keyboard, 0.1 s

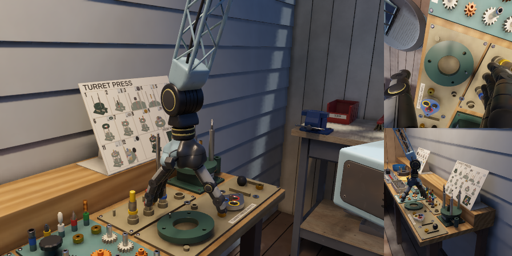R -10 404 821, 5 100 -3, -92 6 40, 152, tips 0 -100 172, 30 97 174, 0 98 174, -30 97 174. Camera 488, 0 24 97, 100 -2 0

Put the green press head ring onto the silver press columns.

> f2
